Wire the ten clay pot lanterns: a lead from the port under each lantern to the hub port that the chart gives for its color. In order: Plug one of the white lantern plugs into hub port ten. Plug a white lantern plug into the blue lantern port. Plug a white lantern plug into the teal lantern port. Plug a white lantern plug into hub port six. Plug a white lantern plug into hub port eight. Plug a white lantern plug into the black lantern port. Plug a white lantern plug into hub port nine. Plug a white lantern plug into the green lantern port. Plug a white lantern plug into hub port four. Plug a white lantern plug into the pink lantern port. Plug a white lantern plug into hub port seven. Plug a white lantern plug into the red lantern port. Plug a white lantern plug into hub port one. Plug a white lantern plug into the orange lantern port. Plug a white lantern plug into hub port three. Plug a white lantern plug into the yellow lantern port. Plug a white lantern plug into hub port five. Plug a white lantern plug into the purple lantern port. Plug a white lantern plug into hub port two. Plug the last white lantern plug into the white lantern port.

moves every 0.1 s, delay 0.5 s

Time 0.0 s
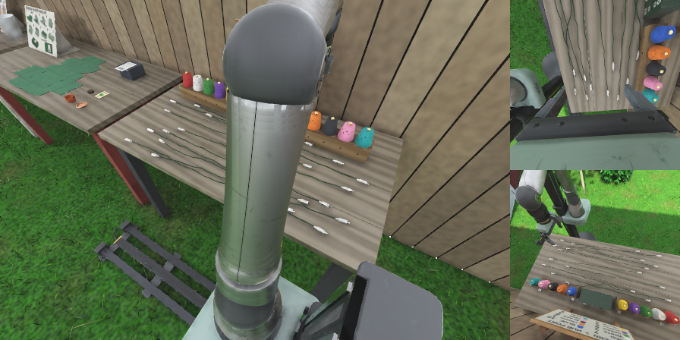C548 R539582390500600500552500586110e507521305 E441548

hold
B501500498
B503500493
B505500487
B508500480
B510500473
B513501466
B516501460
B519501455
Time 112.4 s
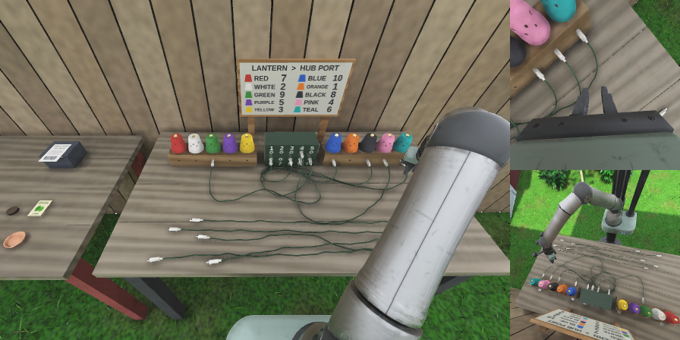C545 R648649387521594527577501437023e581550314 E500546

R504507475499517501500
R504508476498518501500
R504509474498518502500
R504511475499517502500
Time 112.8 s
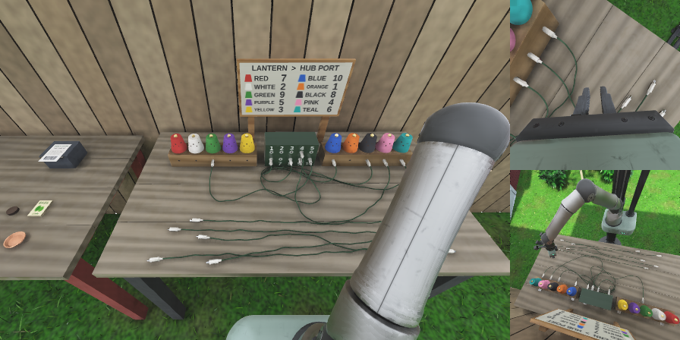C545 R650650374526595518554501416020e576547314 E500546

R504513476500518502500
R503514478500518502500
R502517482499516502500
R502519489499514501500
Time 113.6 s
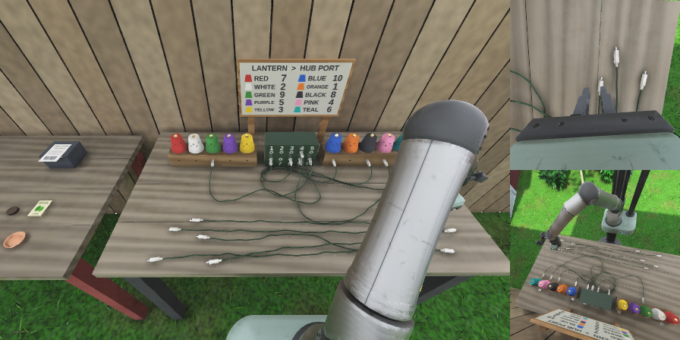C545 R653659355526597502507501400020e573549319 E500546

hold
R500509500
R500518500499499501500
R500519500
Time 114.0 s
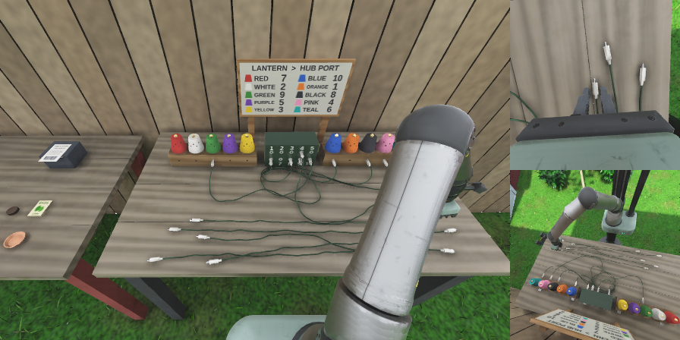C545 R653663353526597500498501400020e574552321 E500546

R500515500
R500509500
hold
hold
R500499500500500500481
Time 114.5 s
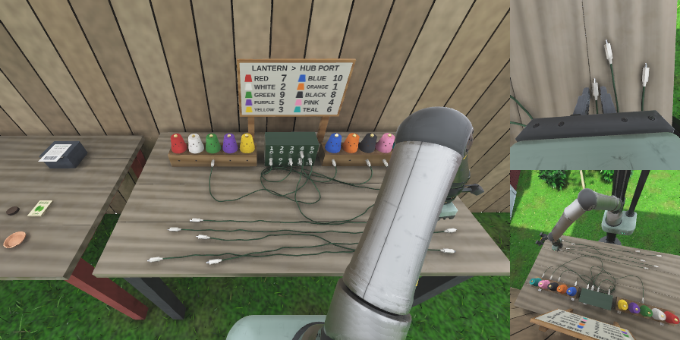C545 R653669353525597499499500400020e576555323 E500546

hold
hold
hold
R500498500
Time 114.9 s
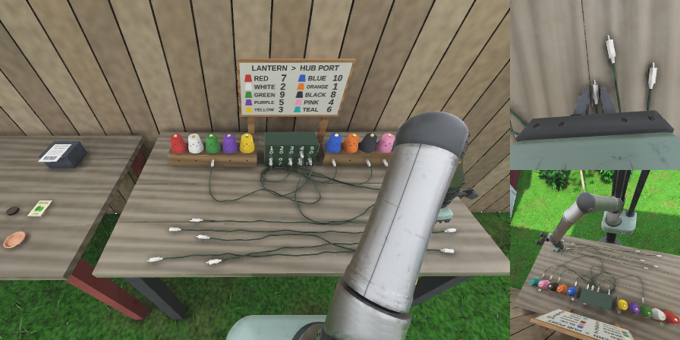C545 R653671354525597499499500400020e576556323 E500546

R499488500
R496476502500499500500
R485468507500495500500
R471466514500490500500
R461470519500487500500
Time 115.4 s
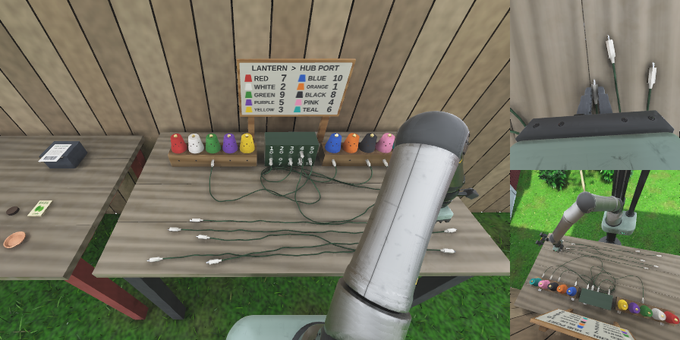C545 R653671354525597499499500400012e576556323 E500546

R456475522500485500500
R453481523499484500500
R451485523499484500500
R451489524500483500500
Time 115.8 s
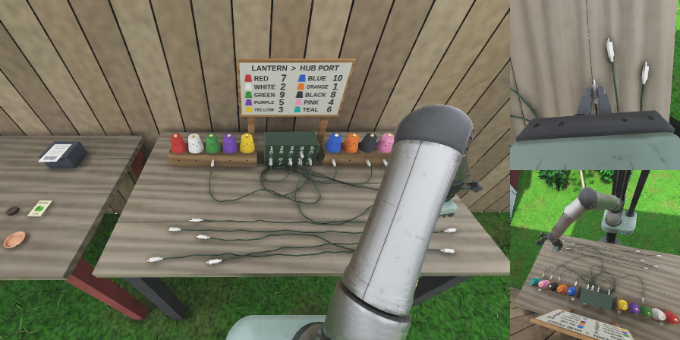C545 R646658357525597502507500400012e569548319 E500546

R451491524500483500500
R450493525500483501500
R449494525500483501500
R449495524500483501500
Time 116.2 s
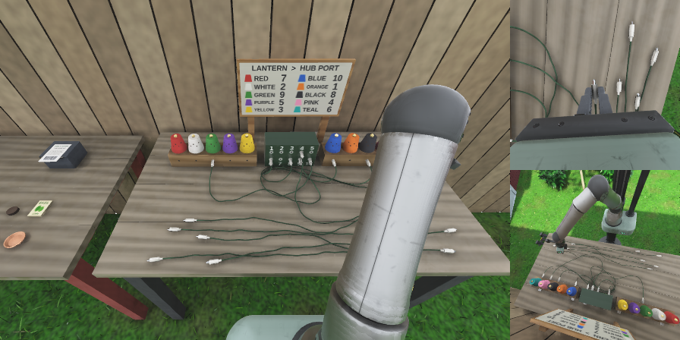C545 R629650366525597506527499404012e557539314 E500546

R449496524500483500500
R450496525500483500500
R450495525500482500500
R450496525500482500500
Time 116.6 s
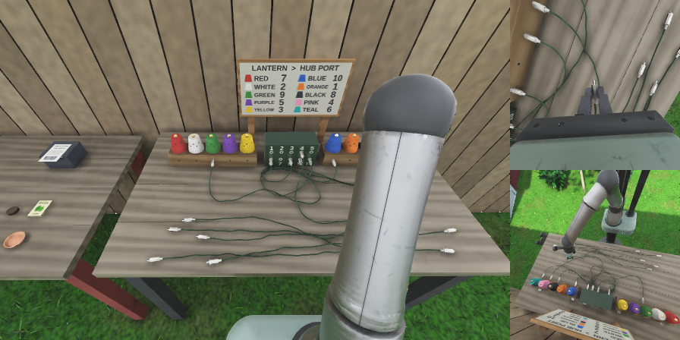C545 R607646377522597513551500414012e548535311 E500546

R449497525500483501500
R449500524500483501500
R449502524501482500500
R450505525501482500500
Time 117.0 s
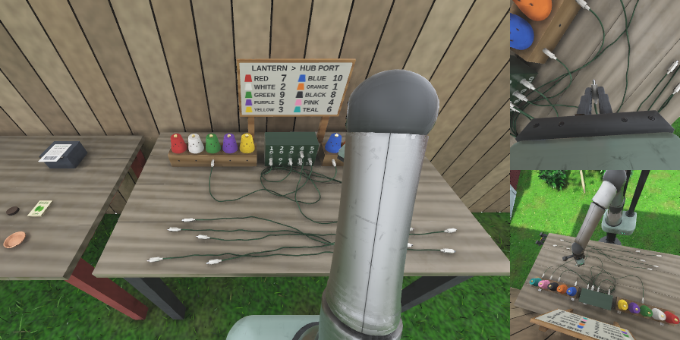C545 R582644389517597518574499433012e542535311 E500546

R450509525500482500500
R453517523500482500500
R455524522500482501500
R464527520500484501500
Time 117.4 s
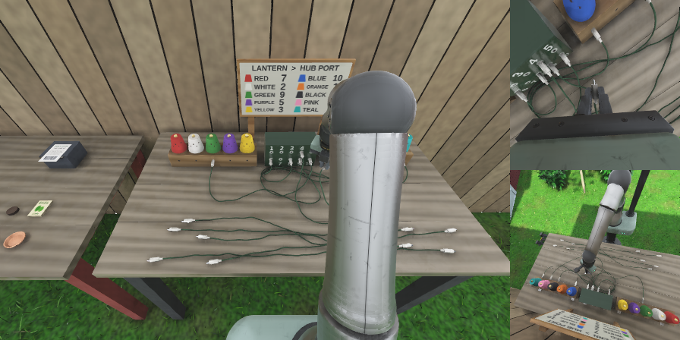C545 R559644400512597523590500456012e537536313 E500546

R474527518501486500500
R486523515501489500500
R495519512500492500500
R499511506
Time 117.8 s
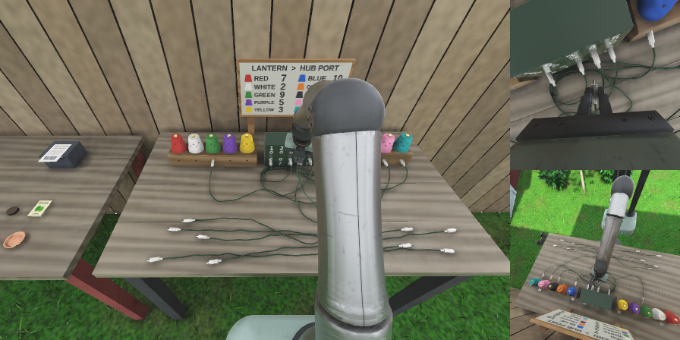C545 R538651411505597524598500482012e532543321 E500546

hold
hold
R501500500
hold
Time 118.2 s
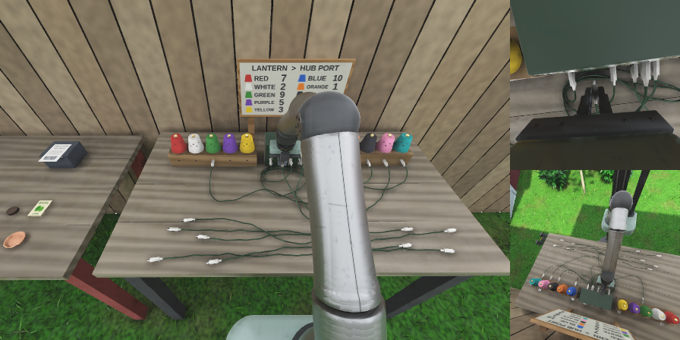C545 R531660417501597525600499498012e533552329 E500546

hold
R500499503
R500499506501500501500
R500500507
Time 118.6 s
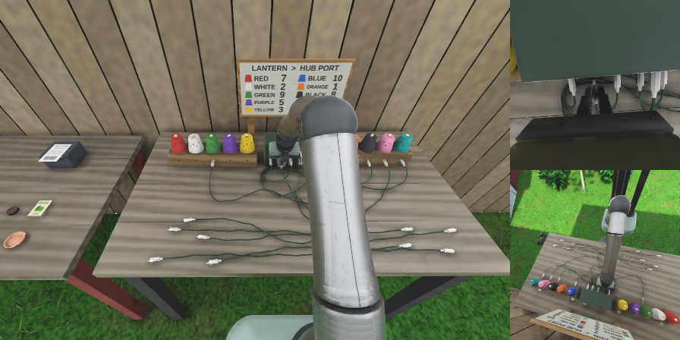C545 R531662418500597525600500500012e533552330 E500546

R500500507
R499500507
R500500508
R500500509
R500500511
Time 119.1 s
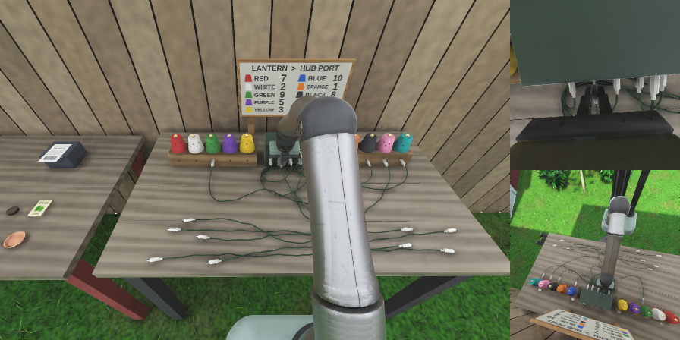C545 R531662419500597526600500500012e533553330 E500546

R500500511
hold
R500500504
R500499501
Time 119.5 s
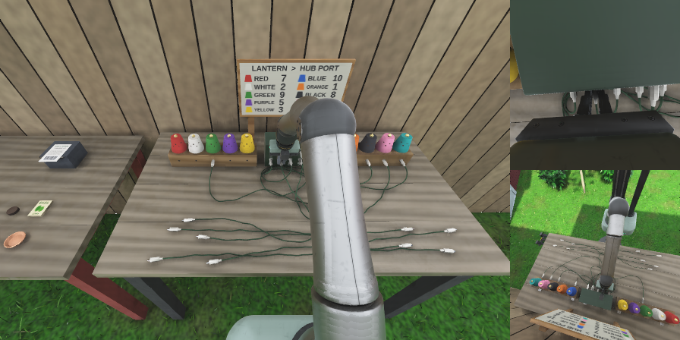C545 R531662422500597524600500500012e533555332 E500546

R500499499
R500499498
hold
hold
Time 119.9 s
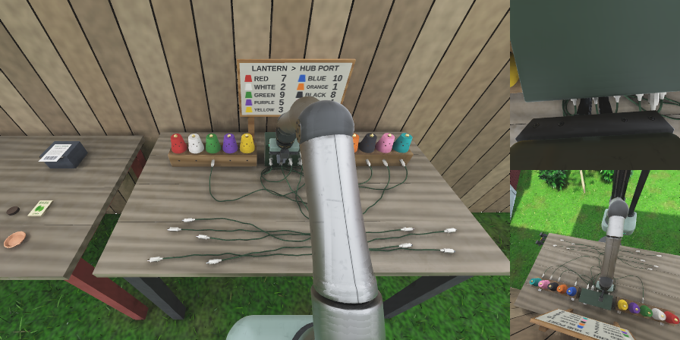C545 R531662423500597524600500500012e533556333 E500546

R500499497499500500511
hold
hold
R500500500
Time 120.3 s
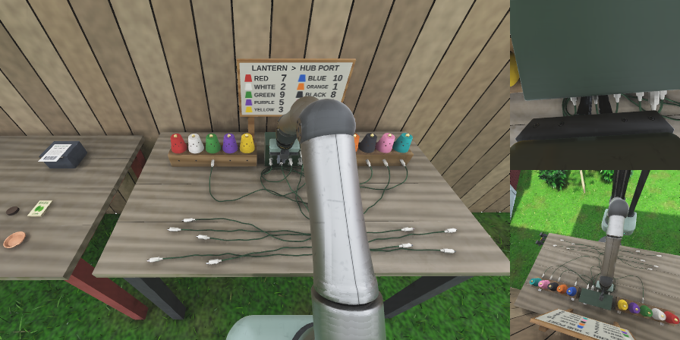C545 R531662422500596526600501500012e533555332 E500546

R500495498
R499485493
R493476486501496500500
R482473480501490500500
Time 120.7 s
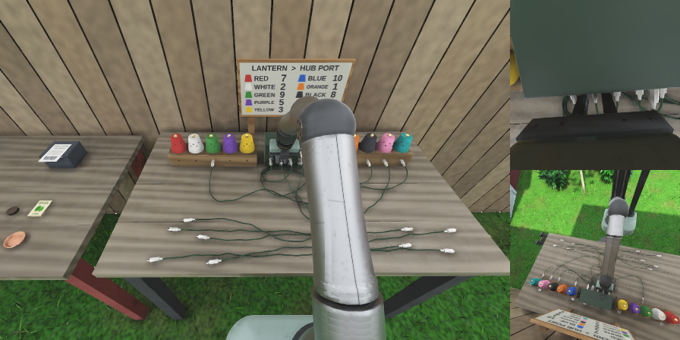C545 R531662422499597526600501500023e534555331 E500546

R473473476501486500500
R468476476501484500500
R466482476502483500500
R466488476502483500500
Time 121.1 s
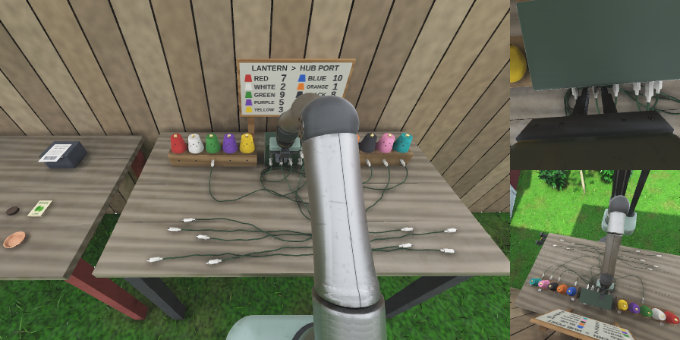C545 R529654418498596526600501504023e533550327 E500546

R466493476501483501500
R466497475501482501500
R466499475501482501500
R465501475501483501500
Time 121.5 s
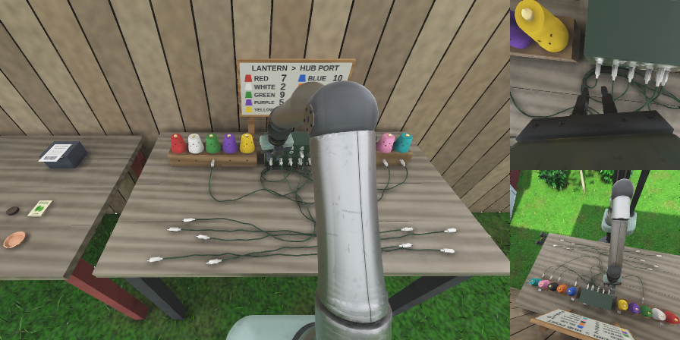C545 R514645407492596528596500529023e533540317 E500546

R465502476501483501500
R465504476501482502500
R466504476501482502500
R466505476501483502500
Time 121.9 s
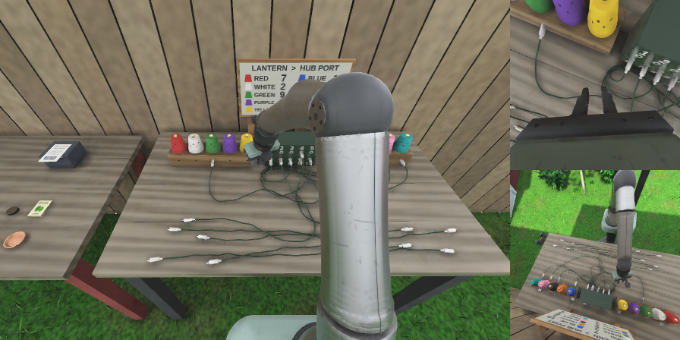C545 R501643397484595527586500551023e533535311 E500546

R465506475501483502497
R466506476501483502500
R467506476501482502500
R467507476501482502500
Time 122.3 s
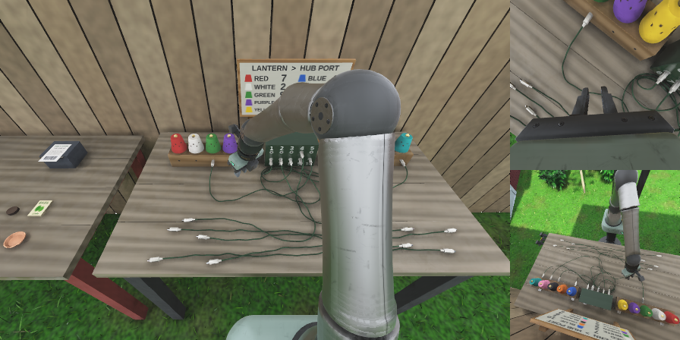C545 R484645386475594523567500574023e532534309 E500546

R467508477501483502500
R467509477500483502500
R468511477500482502500
R469512478501482502500
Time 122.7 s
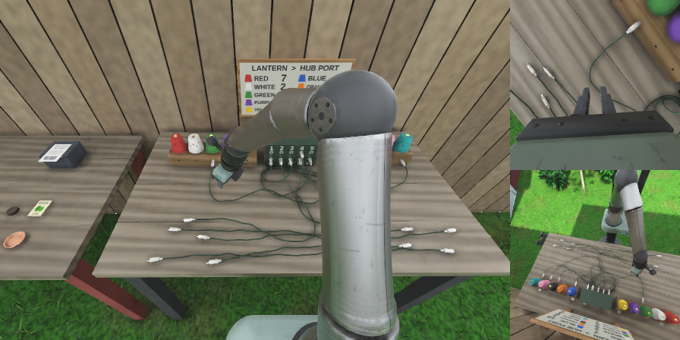C545 R469648375467593517545500589020e532535311 E500546

R470514478500483502500
R472516480500483502500
R479518485500484502500
R488520491500486502500
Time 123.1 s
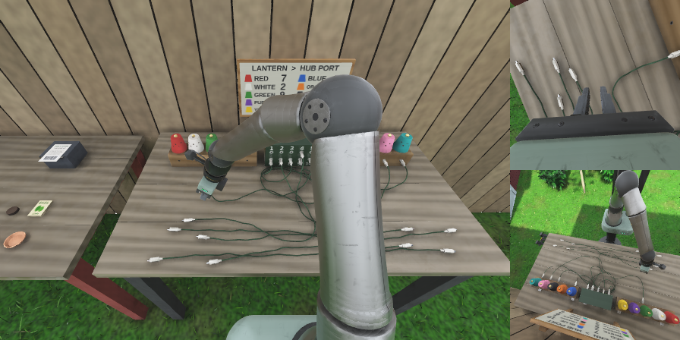C545 R456652366462592509523500597020e530539315 E500546

R495516496500490501500
hold
R499501499
R500500500
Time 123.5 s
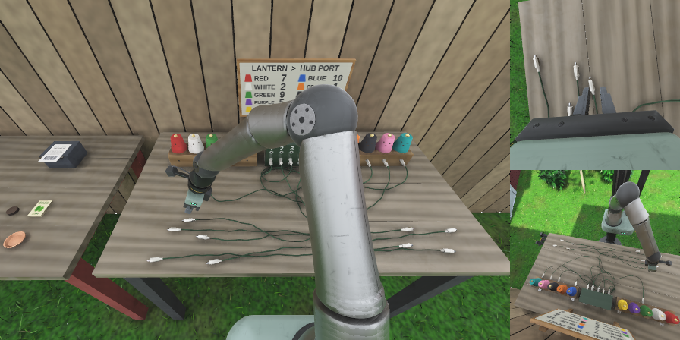C545 R444659358458591499497500600020e527546323 E500546

hold
hold
R501510500500501500500
R501520501500503500500
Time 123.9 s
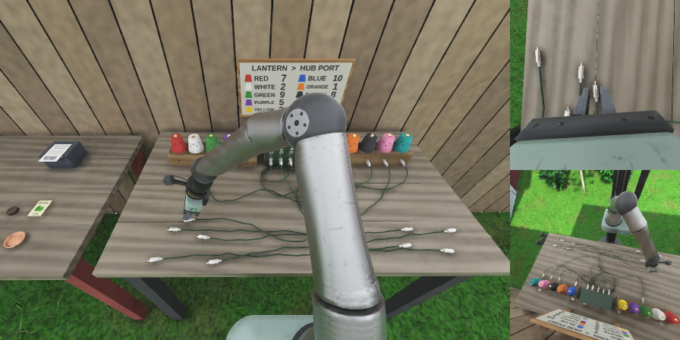C545 R443663357458591495488500599020e527550326 E500546

R500521501
R500516500
R500509500
hold
hold
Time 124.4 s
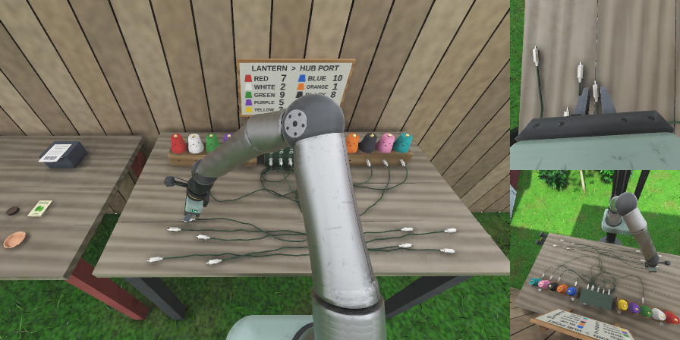C545 R443667357458591496490500600020e525552328 E500546

R500500500500500500481
hold
hold
hold
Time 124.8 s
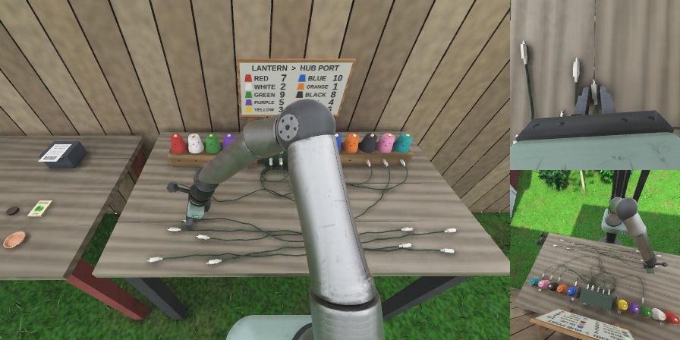C545 R443671357458591496491500600020e524554330 E500546

R500498500
R500489500
R500478502500502500500
R497472509499507500500
R493471516498512500500
R491475520498515500500
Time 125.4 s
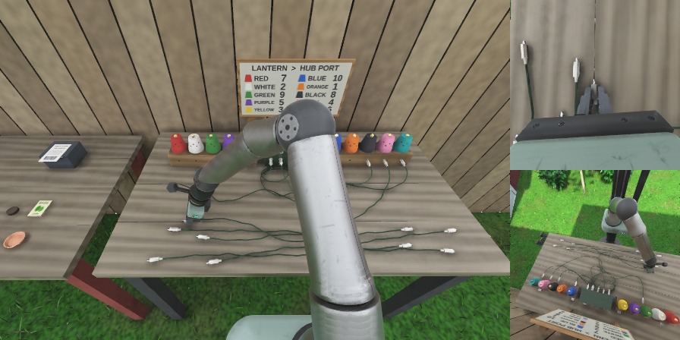C545 R443671357458591496491500600012e524554329 E500546

R491479522498517500500
R490483523498518500500
R490485523498518501500
R491488523498518501500
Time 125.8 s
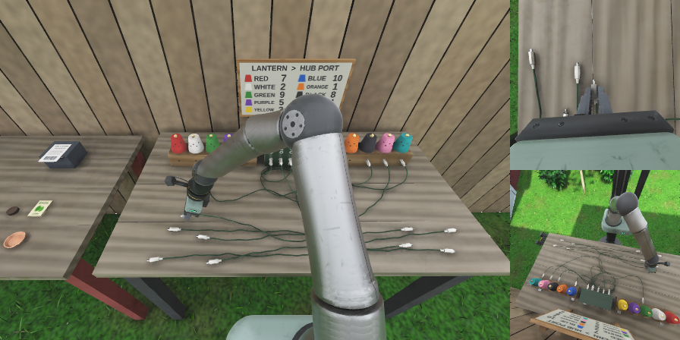C545 R442660361457591499501502600012e525548325 E500546

R492491523498518501500
R491493523499517501500
R491495523499517501500
R491497522498518501500
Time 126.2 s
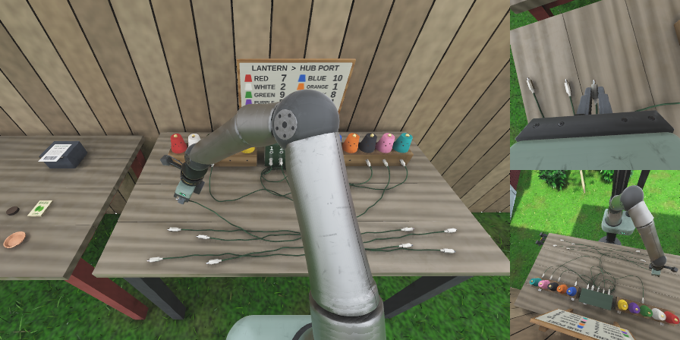C545 R437652370458590507527505596012e519545321 E500546

R491499522498518501500
R491500523499518501500
R491502523499518501500
R491503522499517502500
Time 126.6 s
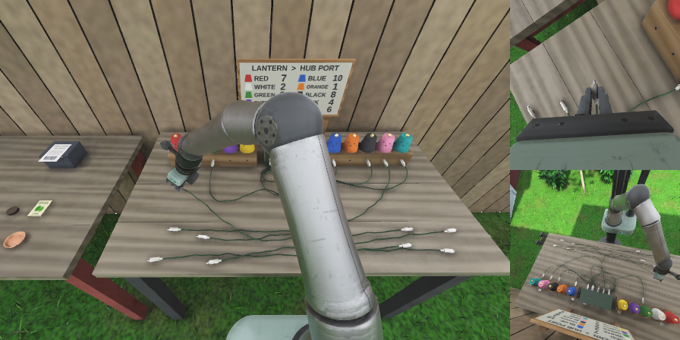C545 R434649381460590516552508585012e512546319 E500546

R491503522499517502500
R492505522499518502500
R491507521499518502500
R492508521500518502500
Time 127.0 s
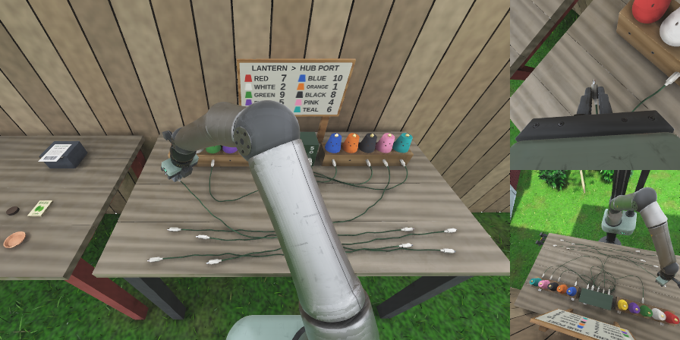C545 R430649390463590523571511570012e503550318 E500546

R492509521500518502500
R492510521500517502500
R492512521500517502500
R493514520500517502500
